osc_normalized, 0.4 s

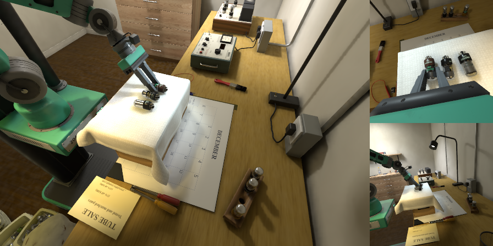R 418 208 187, 57 -2 -82, -3 -100 0, 28. Camera 693 -287 618, -18 62 -76, 95 30 2

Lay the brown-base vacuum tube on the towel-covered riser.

[-0.122, 0.046, 0.202, 0.000, 0.000, 0.000, 0.60]
